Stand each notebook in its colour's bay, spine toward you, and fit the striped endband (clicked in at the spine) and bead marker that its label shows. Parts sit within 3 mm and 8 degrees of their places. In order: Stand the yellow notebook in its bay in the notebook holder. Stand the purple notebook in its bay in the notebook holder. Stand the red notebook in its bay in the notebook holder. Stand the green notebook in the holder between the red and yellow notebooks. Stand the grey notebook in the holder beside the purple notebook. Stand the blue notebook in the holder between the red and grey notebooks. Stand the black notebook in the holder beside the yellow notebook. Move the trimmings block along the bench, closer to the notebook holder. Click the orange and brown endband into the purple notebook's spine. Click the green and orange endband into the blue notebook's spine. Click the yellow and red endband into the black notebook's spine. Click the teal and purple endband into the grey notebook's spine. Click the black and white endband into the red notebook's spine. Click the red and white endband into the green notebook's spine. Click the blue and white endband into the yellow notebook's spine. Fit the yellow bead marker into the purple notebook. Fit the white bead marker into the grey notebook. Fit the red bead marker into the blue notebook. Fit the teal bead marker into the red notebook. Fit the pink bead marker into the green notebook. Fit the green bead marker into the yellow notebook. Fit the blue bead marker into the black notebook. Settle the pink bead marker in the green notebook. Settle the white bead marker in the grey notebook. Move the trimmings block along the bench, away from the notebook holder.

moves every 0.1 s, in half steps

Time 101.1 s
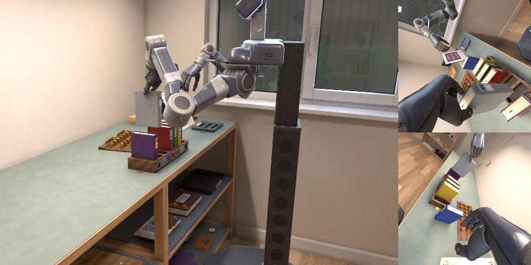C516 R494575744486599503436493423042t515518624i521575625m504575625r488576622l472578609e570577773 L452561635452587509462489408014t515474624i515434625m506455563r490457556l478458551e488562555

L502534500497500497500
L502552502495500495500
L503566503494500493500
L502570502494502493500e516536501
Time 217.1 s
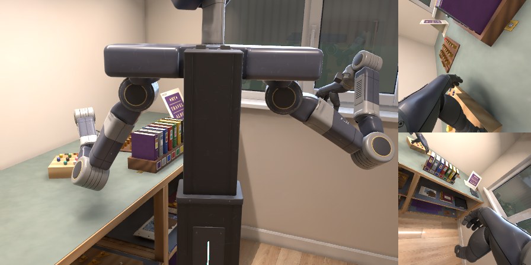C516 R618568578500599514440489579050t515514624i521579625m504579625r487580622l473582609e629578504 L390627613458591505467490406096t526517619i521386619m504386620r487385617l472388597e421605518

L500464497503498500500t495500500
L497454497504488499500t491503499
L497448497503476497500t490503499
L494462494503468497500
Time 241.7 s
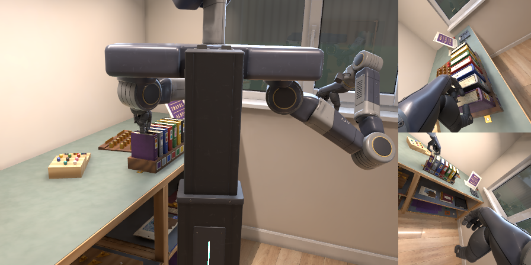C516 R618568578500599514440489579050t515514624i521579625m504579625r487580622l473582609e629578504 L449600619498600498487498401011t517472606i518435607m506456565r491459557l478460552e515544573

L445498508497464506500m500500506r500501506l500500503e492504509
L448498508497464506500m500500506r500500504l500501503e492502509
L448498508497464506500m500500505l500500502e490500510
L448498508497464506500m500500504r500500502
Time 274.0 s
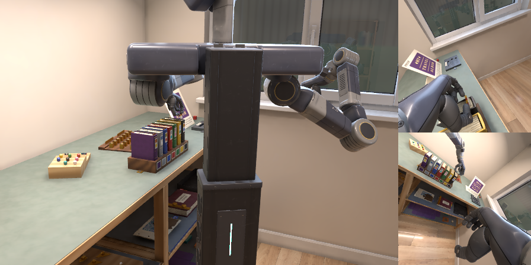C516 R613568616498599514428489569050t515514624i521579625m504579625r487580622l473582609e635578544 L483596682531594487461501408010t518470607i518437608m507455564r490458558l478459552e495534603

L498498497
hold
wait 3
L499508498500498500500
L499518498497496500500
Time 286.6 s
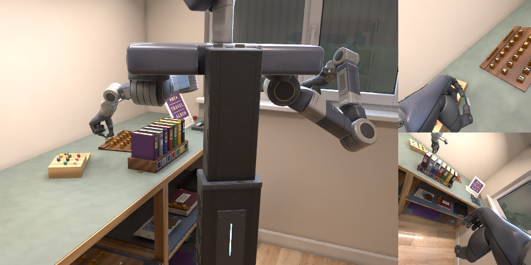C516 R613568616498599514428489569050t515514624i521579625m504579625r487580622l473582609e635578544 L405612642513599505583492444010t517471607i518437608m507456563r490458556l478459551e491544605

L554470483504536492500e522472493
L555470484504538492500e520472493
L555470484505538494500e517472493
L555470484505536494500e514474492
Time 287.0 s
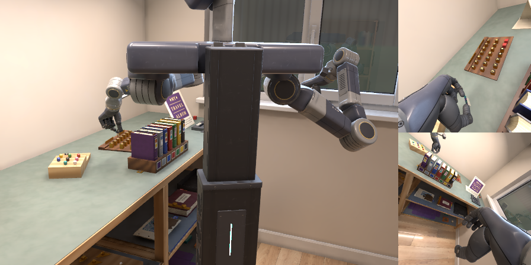C516 R613568616498599514428489569050t515514624i521579625m504579625r487580622l473582609e635577544 L418605638519598504564491424010t517471607i518437608m507456563r490458556l478459551e496537603

L555470484502536493500e516474491
L555468484502538493500
L555468484504536492500
L554470485505536494500
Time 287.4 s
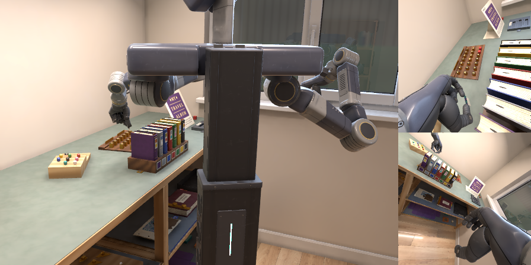C516 R613568616498599514428489569050t515514624i521579625m504579625r487580622l473582609e636578544 L431598635524597501540491409010t517471607i518437608m507456563r490458556l478459551e499532601

L553472484505536494500
L553470484504536492500e507472492
L554470485504536492500e509470491
L554470485504536492500e509476491
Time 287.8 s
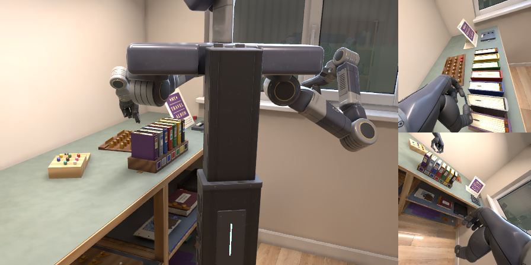C516 R613568616498599514428489569050t515514624i521579625m504579625r487580622l473582609e635578544 L443592632528596498513494401010t517471607i518437608m507456563r490458556l478459551e502527598

L554472485504538492500e509480491
L554472485505536494500e509480489
L551480485505536494500
L547492486504536492500
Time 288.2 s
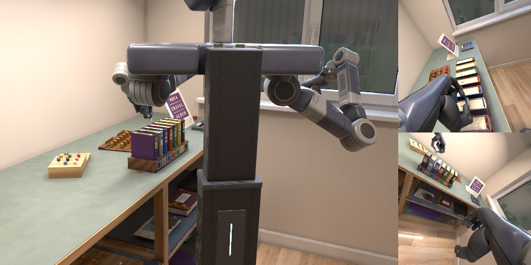C516 R613568616498599514428489569050t515514624i521579625m504579625r487580622l473582609e635578544 L455587629530595493485498401010t517471607i518437608m507456563r490458556l478459551e504523596

L539516489502536493500
L529536492504532495500
L514544495504524495500e483522515
L505540496502516496500
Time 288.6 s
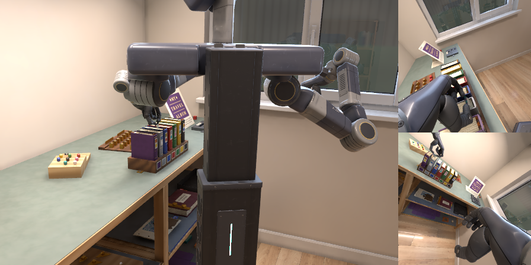C516 R613568616498599514428489569050t515514624i521579625m504579625r487580622l473582609e635578544 L461595628532594488464500407010t517471607i518437608m507456563r490458556l478459551e503526598

L500524497502508499500
L498508497
hold
hold
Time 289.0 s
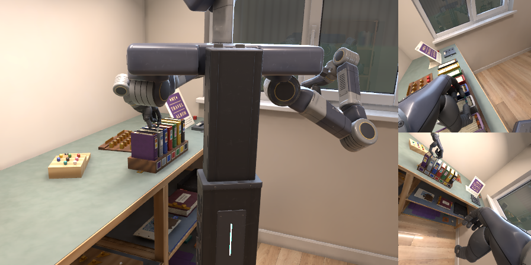C516 R613568616498599514428489569050t515514624i521579625m504579625r487580622l473582609e635578544 L461597628532594488462501407010t517471607i518437608m507456563r490458556l478459551e502528599

hold
Lt501494496i501506498m500499500r500499499
hold
L496498498
hold
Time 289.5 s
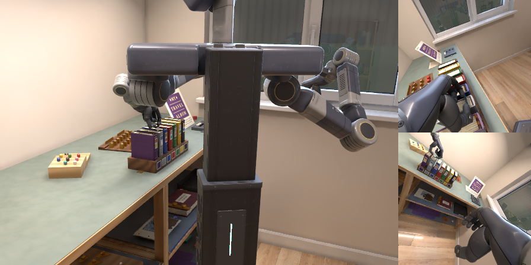C516 R613568616498599514428489569050t515514624i521579625m504579625r487580622l473582609e635578544 L461597628532594488462501407010t518470606i517436609m507455563r490457556l478459551e502528599

hold
hold
hold
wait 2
L500508497500498500500
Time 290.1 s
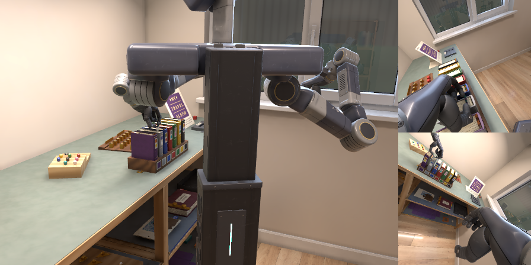C516 R613568616498599514428489569050t515514624i521579625m504579625r487580622l473582609e635578544 L460597628532594488463501407010t518470606i517436609m507455563r490457556l478459551e501528599

L502516496500496500500
L505514494
L509506491
L507506492t499496499i501508496
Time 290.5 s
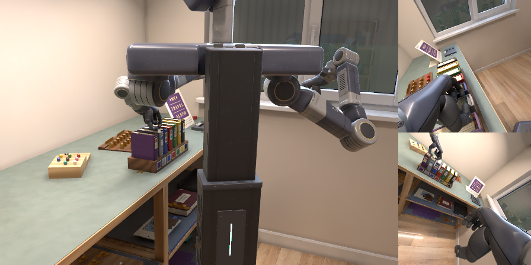C516 R613568616498599514428489569050t515514624i521579625m504579625r487580622l473582609e635578544 L462599627532594489464501407009t518469605i517435609m507455563r490457556l478459551e503529598

L505508496501500502500
L505510496507500512500
L504508495510500525500e550504471
L504504495512500526500t501496499i501505498e546502469
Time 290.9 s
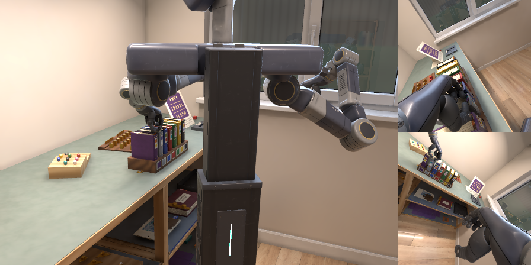C516 R613568616498599513428489569050t515514624i521579625m504579625r487580622l473582609e635578544 L463601627520598494464501407002t517466604i519443605m507455563r490457556l478459551e509530595

L502504496510500520500
Lt501500500i500499501m500501502r500501502l500500501
Lt500506502i499492502m500502507r500501504l501501503
L496500498500500500500t499510504i498488503m499500508r500502508l501502507
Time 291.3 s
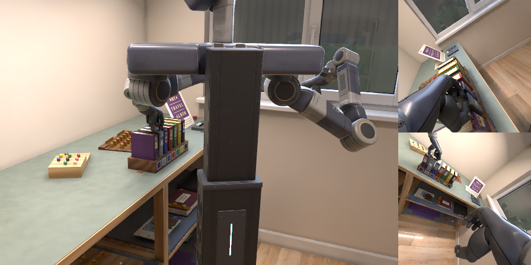C516 R613568616498599514428489569050t515514624i521579625m504579625r487580622l473582609e635578544 L462602627514599497464502407003t518467605i519441606m507456567r490459558l478459553e513531592

Li498489502m499501509r500501505
Lt499505501i498491502
Lr500500502l500500502
L500500497t500501499i499496501m500500501l500500502
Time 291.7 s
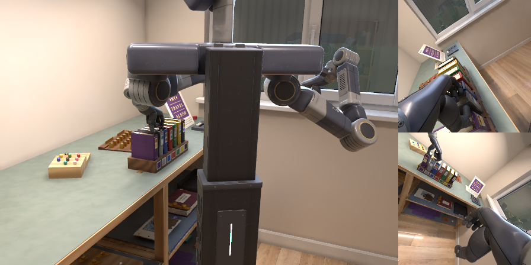C516 R613568616498599514428489569050t515514624i521579625m504579625r487580622l473582609e635578544 L462601627514599497464502407015t517474607i517430608m506457574r490460564l479461558e513531592

Lr500500502
Li500499500r500500502
Li500501500
hold
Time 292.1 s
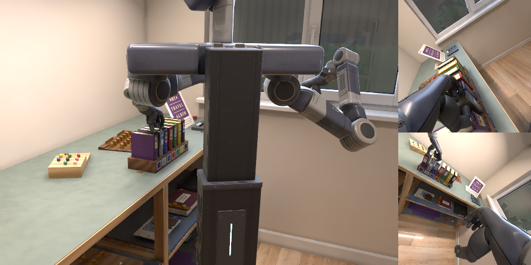C516 R613568616498599514428489569050t515514624i521579625m504579625r487580622l473582609e635578544 L462602627514599497464502407015t517474606i517430608m506457574r490460566l479461560e513531592

Li500502500
hold
Li500502500
hold
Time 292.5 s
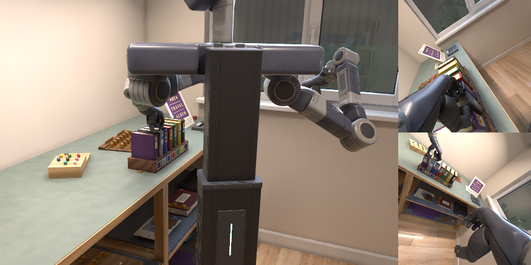C516 R613568616498599514428489569050t515514624i521579625m504579625r487580622l473582609e635578544 L463602627514599497464502407014t517474606i517432608m506457574r490460566l479461560e513531592

hold
L499500496
L496500495
L496500495
L496500495
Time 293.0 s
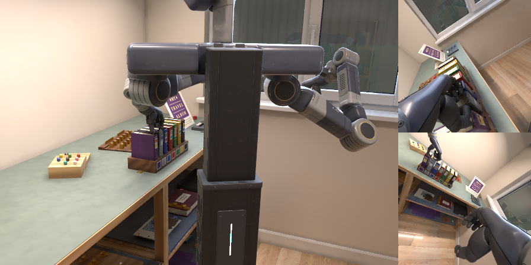C516 R613568616498599514428489569050t515514624i521579625m504579625r487580622l473582609e635578544 L462602627514599497464502407014t517474606i517432608m506457574r490460566l479461560e513531592

L495498496
L493498498i500500499
L494498499
L494496499
